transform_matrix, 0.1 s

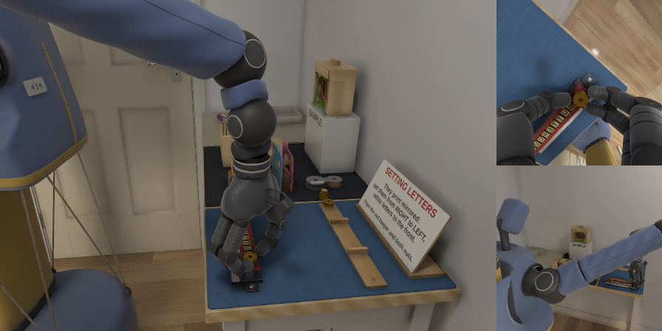R 760 -459 41, 0 0 -100, -69 -73 0, 24, tips 0 -24 159, 15 23 160, -15 22 160. Base. Camera 792 -1012 481, -6 91 -41, 100 7 0
matrix: 0.728 -0.685 0.003 0.760 -0.685 -0.728 -0.003 -0.459 0.004 0.000 -1.000 0.041; gripper: 0.024; thumb: 0.000 -0.024 0.159; index: 0.015 0.023 0.160; middle: -0.015 0.022 0.160
base: 0.000 0.000 0.000

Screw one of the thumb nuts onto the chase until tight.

matrix: 0.947 -0.322 0.003 0.759 -0.322 -0.947 -0.001 -0.457 0.003 0.000 -1.000 0.042
